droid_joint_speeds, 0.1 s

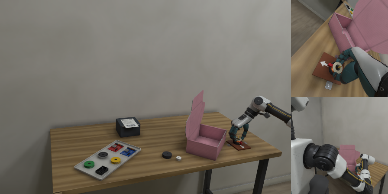R joints 22 36 89 64 -84 -48, 497 -367 839, 0 0 -100, 64 77 0, 33, tips 15 22 124, 24 70 126, 7 70 124, -10 43 56, -22 41 51. Torso joints 342. Base. Camera 150 1040 1510, 55 -77 -32, -81 -59 4

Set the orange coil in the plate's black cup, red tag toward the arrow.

[0.00, 0.00, 0.00, 0.00, 0.00, 0.00, 0.64, 0.000, -0.033, 0.001, 0.000, 0.025, 0.000, 0.000, 0.021, 0.001, 0.000, 0.000, 0.000, 0.000, 0.000, 0.000, 0.000, 0.000, 0.000, 0.00]
